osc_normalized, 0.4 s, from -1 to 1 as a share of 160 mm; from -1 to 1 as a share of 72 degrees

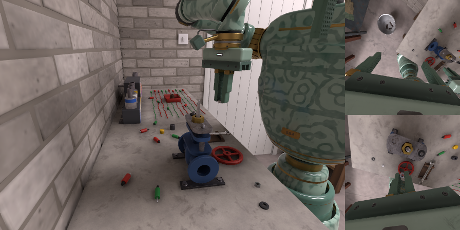R 436 -51 213, 0 0 -100, 17 -98 0, 12. L 513 231 356, 0 0 -100, 0 -100 0, 110. Base. Camera 771 288 334, -45 -82 -35, -88 48 0

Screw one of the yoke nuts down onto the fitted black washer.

[0.246, -0.323, -0.026, 0.003, 0.001, 0.177, 1.00, 0.000, 0.000, 0.000, 0.000, 0.000, 0.000, -1.00, 0.000, 0.000, 0.000]
